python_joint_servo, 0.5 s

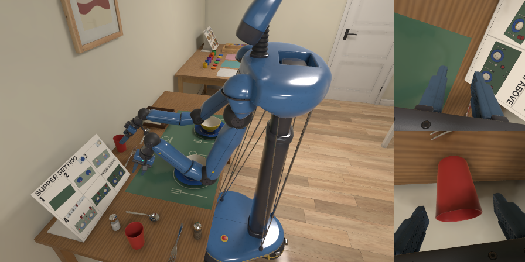R joints -17 41 60 -1 -59 2, 784 -8 864, 65 18 -74, -26 97 0, 93. L joints 7 12 121 1 -108 -86, 540 270 892, 42 4 -91, 89 17 42, 35. Torso joints 591. Base. Camera 35 1026 1719, 21 -80 -56, -97 -25 -1
right.servo_j([-0.291, 0.715, 1.049, -0.019, -1.030, 0.033])
right.gripper.move(0.093)
left.servo_j([0.125, 0.206, 2.106, 0.017, -1.879, -1.505])
left.gripper.move(0.035)
torso.move(0.591)
base.move(0.000, 0.000, 0.000)

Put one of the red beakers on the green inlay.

right.servo_j([-0.287, 0.867, 0.664, -0.027, -0.798, 0.046])
